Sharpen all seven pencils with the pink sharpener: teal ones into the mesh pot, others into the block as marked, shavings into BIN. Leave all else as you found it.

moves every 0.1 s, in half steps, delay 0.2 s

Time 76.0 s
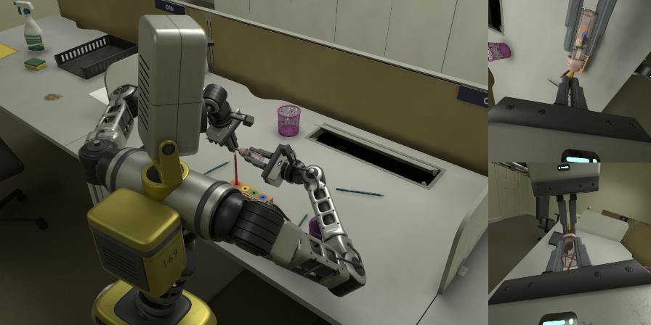C536 R492707546419500559554462575021e547724444 L481708554520594528445534424006e405671565

R497500502409500569500
R498500501408500567500
R498500501408500567500
R500500503409500569500e525464504
R500500503408502567500
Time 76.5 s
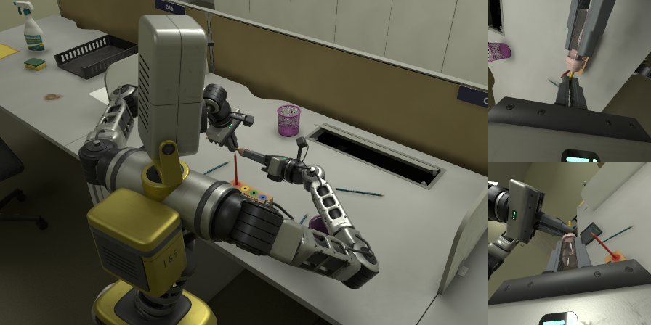C536 R492707546419500559545563563021e553717445 L481707554520594528445534424005e405671565

R498500501408500567500 L502500496
R497502502409500569500
R497502502408502567500
R498500501408500567500
R498500501409500569500
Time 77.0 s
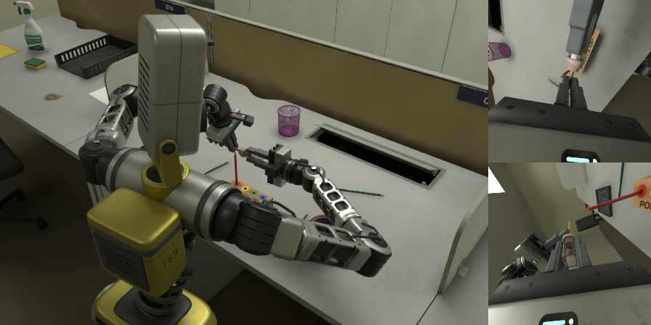C536 R492707546419500559489598485021e559708446 L481708554519594528445534424005e405671565

R498502501408500567500
R498502501408500567500
R497500502408500567500
R497500502408500567500
R498500501408500567500
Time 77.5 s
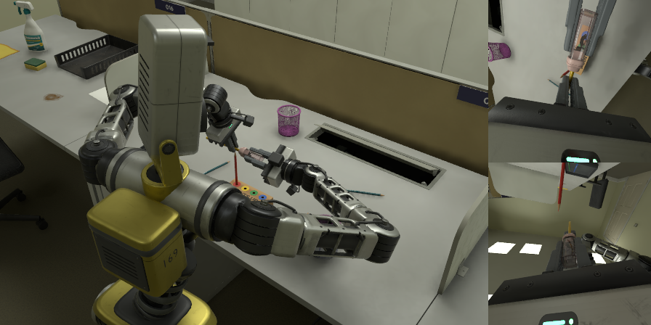C536 R492707546419500559444530423021e563699447 L481708554520594528445534424005e405671565

R498500501411502565500
R498500501428502553500
R498500501450500537500
R500500500490500507500
R503502498528500478500
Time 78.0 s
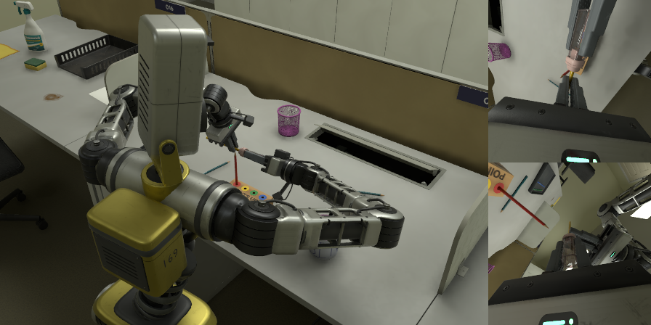C536 R492707546419500559453440435021e566690450 L481708554520594528445534424005e405671565

R505502497561500455500
R506502498581500441500
R504500499586500435500
R503500500589502432500
R501500502590502434500
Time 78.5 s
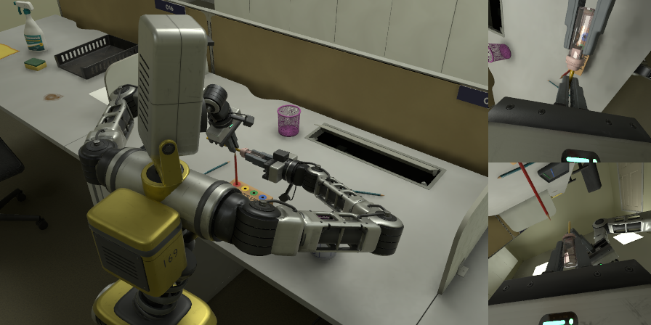C536 R493707546419500559442493419021e565694448 L482708554520594527445534424005e405671565

R501500502589500435500
R501500502589500432500
R501500502589502432500
R500500500589502435500
R500500500590500434500
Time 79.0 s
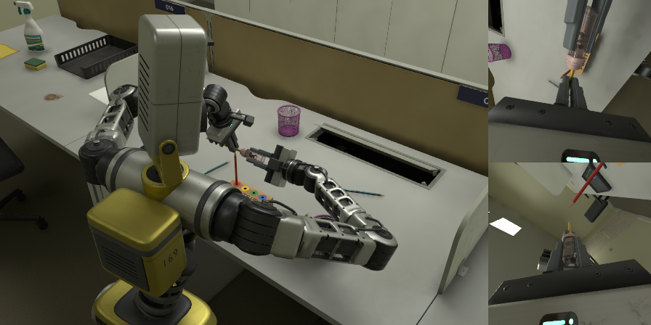C536 R493707546419500559469585457021e562703446 L482708554520594528445534424005e405671565

R500498500589500432500
R500498500589500432500
R500500500590500434500
R500500500589500435500
R500500500589502435500
